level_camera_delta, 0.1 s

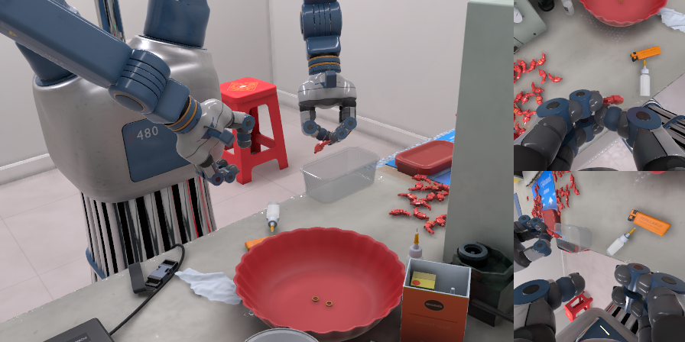R -63 369 835, 54 74 40, -60 67 -44, 30, tips 0 -27 108, 15 25 109, -15 25 109. L 108 384 923, 1 87 -49, -100 -2 -6, 0, tips 0 6 107, 17 -6 110, -16 -5 110. Camera 519, -3 43 90, 100 7 0

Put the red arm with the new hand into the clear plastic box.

R500500500500500500501t500500500i500500500m500500500 L509505517515485509500t500498498i498501499m500502499
